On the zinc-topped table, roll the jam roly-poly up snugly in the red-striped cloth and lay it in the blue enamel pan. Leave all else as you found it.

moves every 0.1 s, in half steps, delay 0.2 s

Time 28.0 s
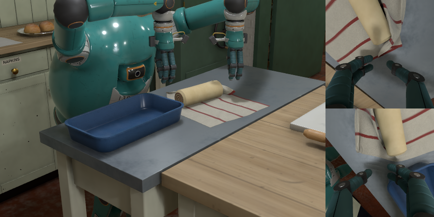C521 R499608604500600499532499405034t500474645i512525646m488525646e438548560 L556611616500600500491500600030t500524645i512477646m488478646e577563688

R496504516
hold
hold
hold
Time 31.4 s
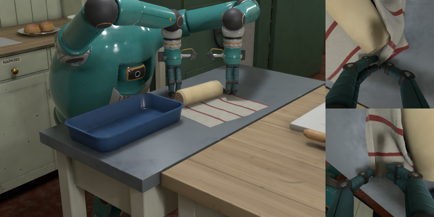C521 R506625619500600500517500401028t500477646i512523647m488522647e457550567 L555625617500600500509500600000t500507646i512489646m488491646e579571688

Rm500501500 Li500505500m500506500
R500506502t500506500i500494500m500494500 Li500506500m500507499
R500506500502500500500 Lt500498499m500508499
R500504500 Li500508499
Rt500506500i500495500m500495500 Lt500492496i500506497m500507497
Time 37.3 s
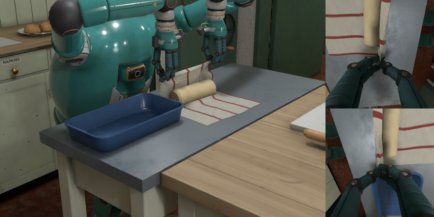C521 R500605591496600504567506426000t500494647i512505647m488505647e436552558 L541605627496600504433494574000t500505647i512494648m488495648e576557693

R531544466511500510500 L524550473511500510500
R529540470512500512500 L522542473512500512500
R527538470514500512500 L525536471514500512500
R524538473514500512500e536526503 L524538473514500514500
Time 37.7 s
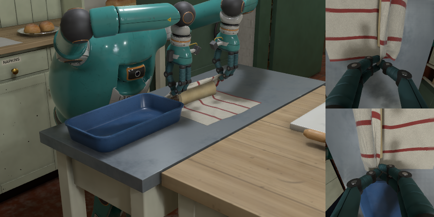C521 R508614583489599512566516427000t500494647i512505647m488505647e443559557 L548615620490599511434485574000t500505647i512494648m488495648e576563686

R519540479514500512500e538524506 L521540479514500514500
R512534486511500510500 L514532486511500510500
R505526491505500507500 L507522493505500505500
R500514498 L500512498
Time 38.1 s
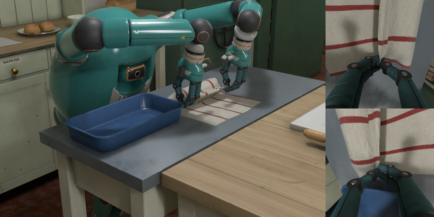C521 R513622577480595523564531429000t500494647i512505647m488506647e451565557 L553623614479595522437469571000t500505647i512494648m488495648e574570676

hold
R500500502
hold
hold
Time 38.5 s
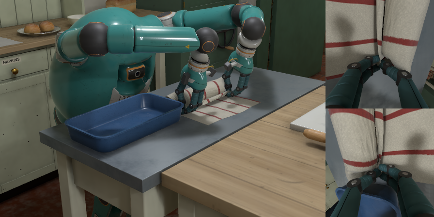C521 R513625576477594525563534430000t500494647i512506647m488506647e454567557 L554626614477594525437466570000t500504647i512494648m488495648e573572674

hold
hold
hold
hold
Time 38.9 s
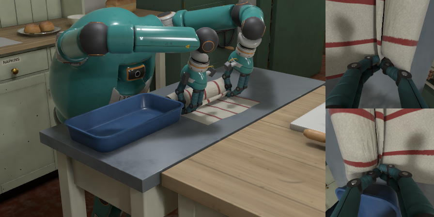C521 R514625576477594525563534430000t500494647i512506647m488506647e454567557 L554626614477594525437466570000t500504647i512494648m488495648e573572674

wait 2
L502500500502500500500
hold
L500500500
Rt500520490
Rt500515491i500489494m500489494 Lt500485492i500511494m500512494
Rt500502496i500500497m500500497 Lt500499496i500501497m500500497
Rt500490499i500510499m500510499 Lt500511499i500491499m500490499
Rt500487500i500512500m500512500 Lt500515499i500489499m500487499
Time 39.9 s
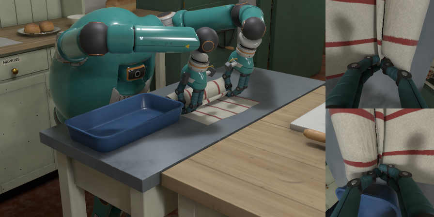C521 R514625576477594525563534430000t500494647i512506647m488506647e454567557 L554626614477594525437466570000t500504647i512494648m488495648e573572674

Rt500485501i500513501m500513501 Lt500516500i500488500m500486499
Rt500493500i500507501m500508501 Lt500508500i500493500m500493500
Ri500506501m500506501 Lt500502500i500497500
Ri500505501m500505501 Lt500500501m500498501
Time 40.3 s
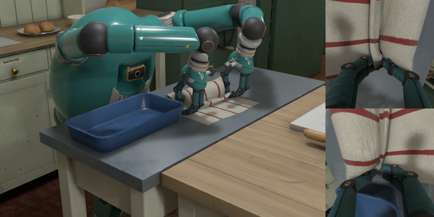C521 R513625576477594525563534430014t500483646i512514646m488514646e454567557 L554626614477594525437466570015t500517645i512484646m488485646e573572674

R500494498498500498500i500505501m500505501 L500492500496500497500t500497499i500502500m500501500
R500482498495500493500i500505501m500505501 L500480500493500495500t500493498i500505499m500504499
R500460498488500488500i500502501m500503501 L500458498488498488500t500492497i500507498m500506498
R500438498482500483500t500497500i500502500m500502500 L500440498482500483500i500505499
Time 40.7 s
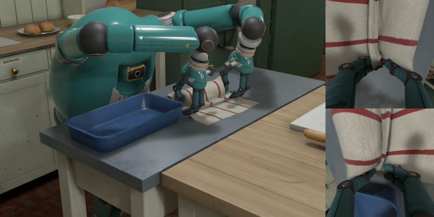C521 R513625576477594525563533430021t500480645i512518646m488518646e453567557 L554625614478594525437467570020t500519645i512482646m488482646e573572675

R501432492481500481500t500489500i500509500m500509500 L495434495475500478500t500505502i500496501m500497501
R501438480481500479500t500487500i500511500m500511500 L487438490470500473500e499450536
R500452460487500482500i500510500 L471454479463500466500e494452527
R499468439494500485500 L454472469457500461500e489458517
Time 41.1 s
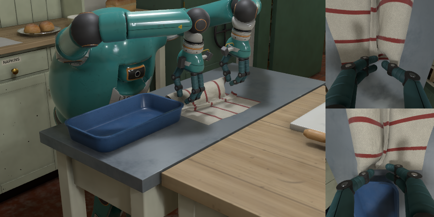C521 R514613575488598513566518427028t500477645i512522647m488522647e448560558 L554614613489599511434484573009t500513643i512487645m488487645e574565680

R497482425498500486500 L445486461454498457500e486466502
R495486422500500486500 L441492459452498456500
R496490435501502490500 L439498461454500459500
R499494453501502492500 L443502463455500461500
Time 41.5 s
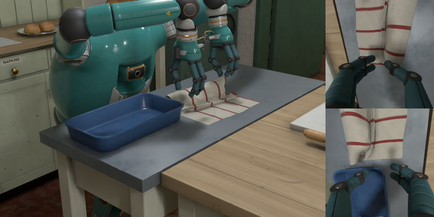C521 R514605563501600507567504426047t500467645i512532647m488531647e440558556 L546607606518596480435527571020t500519646i512482646m488483646e571555684

R500496474 L458510471464500468500
R500498490498500498500 L472520482477500480500
L487524490489500490500
L499520496
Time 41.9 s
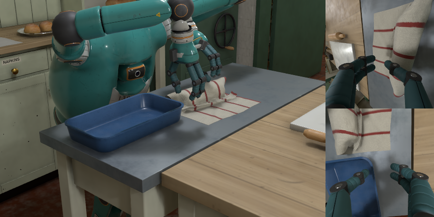C521 R513604552507599508567501425048t500467645i512532647m488532647e437559555 L534607597543576452449565557020t500519646i512482646m488483646e565551675

L502512500
hold
L500502500
hold
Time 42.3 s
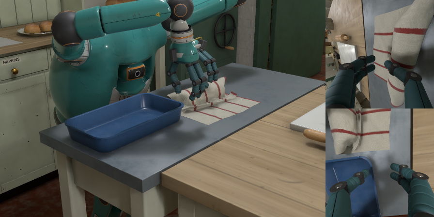C521 R513604552508599507567500425048t500467645i512532647m488532647e436559555 L533611596547572448452570553019t500519645i512482646m488483646e564553672

Rt500498500i500501500m500502500
Rt500490500i500510500m500510500 L510504489
Rt500485500i500515500m500515500 L524508477
L538512463t500502500
L545516454e505514497
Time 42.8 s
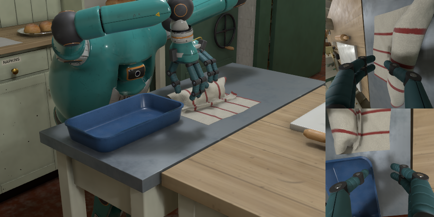C521 R513604552508599507567500425052t500465645i512534647m488534647e436559555 L534611595546572449452569554019t500518645i512482646m488483646e564554672

L548518453t500503501
L546518452t500505501
L545520454
L545522456t500505501
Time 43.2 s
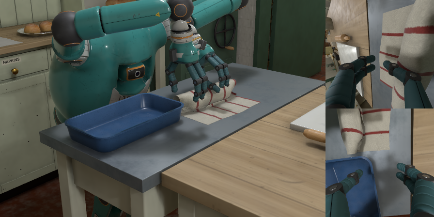C521 R513604552508599507567500425077t500452645i512546647m488546647e436559555 L542613586546572449451569553017t500517645i512482646m488483646e565556671

L538520463
L531518468
L519498481t500503501
L507472493
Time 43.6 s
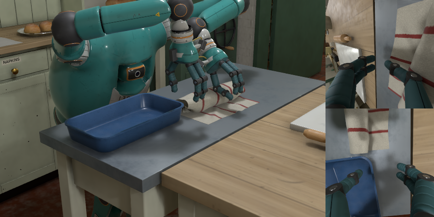C521 R513604552508599507567500425078t500452645i512547647m488547647e436559555 L551615577546573449451568554020t500520646i512482646m488483646e566560668

L485456516t500499500
L463462543t500497499
L446478561
L437496567e498474516
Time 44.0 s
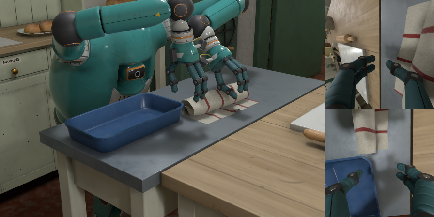C521 R513604552508599507567500425078t500452645i512547647m488547647e436559555 L552611576546572449452569554023t500522646i512482646m488483646e565559669

L452514549e497482508
L478528523e500502498
L495524505
L498516502
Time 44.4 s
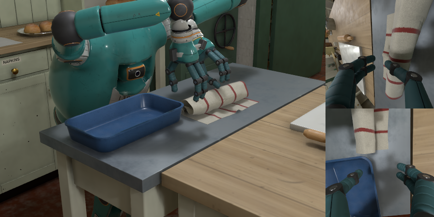C521 R513604552508599507567500425078t500452645i512547647m488547647e436559555 L540609588547572448452570553020t500519645i512482646m488483646e565554672

L500510500t500508503
Lt500510504
Lt500511504
L512508488t500513504
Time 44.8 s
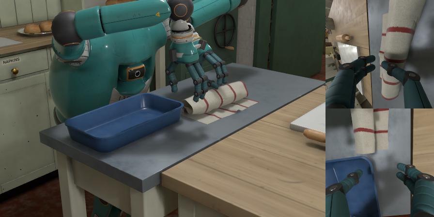C521 R513604552508599507567500425078t500452645i512547647m488547647e436559555 L540611589547572448452570553013t500512643i512482646m488483646e565555672

L528510474t500514505
L543512458t500515505
L550512447
L555516444t500515504
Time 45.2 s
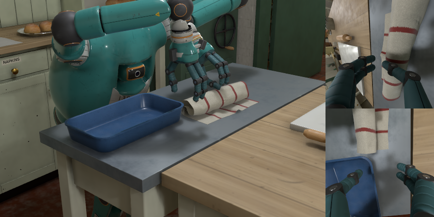C521 R513604552508599507567500425078t500452645i512547647m488547647e436559555 L542611587547572448452570553015t500514643i512482646m488483646e565555672

L555522444t500513503
L550524447
L548526451
L543526456
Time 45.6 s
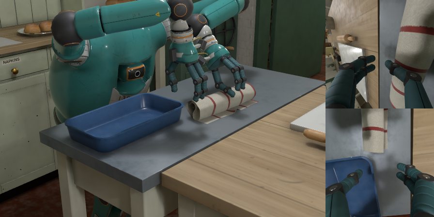C521 R513604552508599507567500425078t500452645i512547647m488547647e436559555 L553612575546572448451569553022t500521647i512482646m488483646e565559669

L536520463t500505499i500498500m500498500
L526494474t500511498i500490500m500490500
L514466486t500512497i500482500m500481500
L506458499500500502500t500516498i500475500m500475500
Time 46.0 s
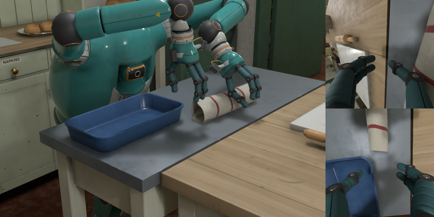C521 R513604552508599507567500425078t500452645i512547647m488547647e437559555 L561616566546573449451568554030t500529648i512482646m488482646e564564664

L502470510505500507500t500513499i500479500m500478500
L500474524512502516500t500508500i500486500
L497472536515504524500
R509502507 L496478542513508534500
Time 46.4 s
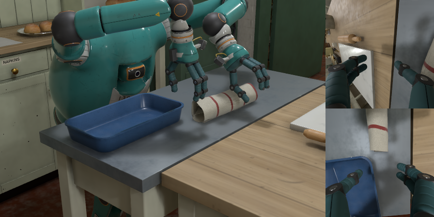C521 R513604552508599507567500425078t500452645i512547647m488547647e436559555 L563609565545574450450567555068t500544645i512460647m488460647e564562665

R518502517e515492506 L493492544510510542500
R534504531 L493502544507512546500
R546504543500502500500 L492504541505514547500
R555508553 L492506541505514549500
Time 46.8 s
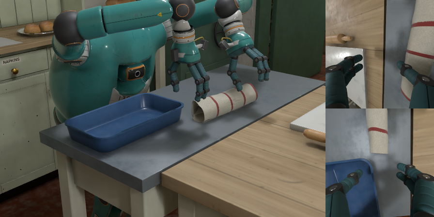C521 R515604554508599507567500426078t500452645i512547647m488547647e438559555 L562605574522587456439548563077t500548646i512454647m488453646e568561672

R558508555500502500500 L494508542505512549500
R557508553500504500500e555494524 L494506540505512547500
R551506548 L492506537503512545500e519530523
R539504536 L493506531503510535500
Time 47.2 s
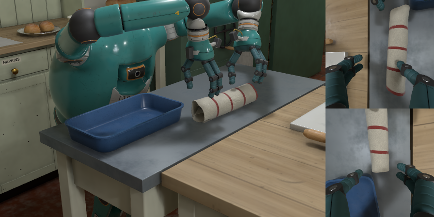C521 R526605564507599507566500425078t500452645i512547647m488547647e449558559 L559606583485590459433521571078t500548646i512453647m488453646e575568681

R525502522 L495504519502508525500
R511502510 L497504510502504512500
L497502504501502504500
hold
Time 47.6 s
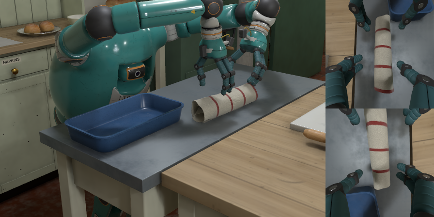C521 R535606572507600507565500424078t500452645i512547647m488547647e458557563 L557607590461584463435503576078t500548646i512453647m488453646e578574685

hold
R498508500 L500510500500498500500
R498520500 L498520500
R498536498500498500500 L496536499500496500500
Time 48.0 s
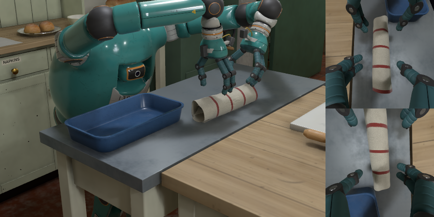C521 R536606573508599507565500424078t500452645i512547647m488547647e458558563 L557607590457583464436500577078t500548646i512453647m488453646e579574685

R498550498 L494550501
R496556499500496498500 L494556501500496500500
R496552499 L496554501500496500500
R496538499500498500500 L496540499500496500500
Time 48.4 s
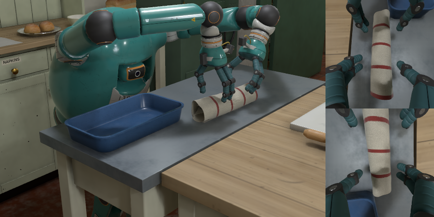C521 R535614572508599507565500424078t500452645i512547647m488547647e458561562 L556614590458583463434500575078t500548646i512453647m488453646e580578687

R498526500502498500500 L498526500
R500512500 L498514502
R500504500500500500500
hold
